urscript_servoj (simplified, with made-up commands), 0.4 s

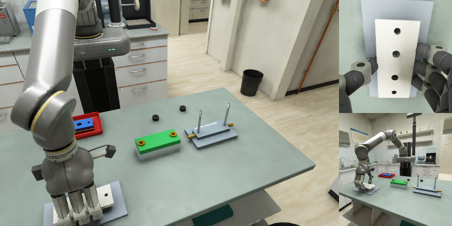R joints 2 61 -11 62 -6 66 -33, 771 -96 44, 3 0 -100, 100 2 3, 54, tips 0 -39 176, 30 38 178, 0 38 178, -30 38 178. Torso joints 838. Base. Camera 1121 -7 545, -74 30 -60, 36 93 2
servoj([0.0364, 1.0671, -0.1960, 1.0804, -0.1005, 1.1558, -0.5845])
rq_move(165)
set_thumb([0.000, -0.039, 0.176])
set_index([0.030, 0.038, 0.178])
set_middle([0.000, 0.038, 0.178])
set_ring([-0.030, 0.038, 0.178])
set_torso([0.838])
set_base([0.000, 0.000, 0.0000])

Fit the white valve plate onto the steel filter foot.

servoj([-0.0647, 0.9447, -0.2018, 1.2227, -0.1031, 1.1333, -0.4982])
rq_move(190)
set_thumb([0.000, -0.027, 0.174])
set_index([0.030, 0.030, 0.177])
set_middle([0.000, 0.030, 0.177])
set_ring([-0.030, 0.030, 0.177])
set_base([0.000, 0.000, 0.0002])
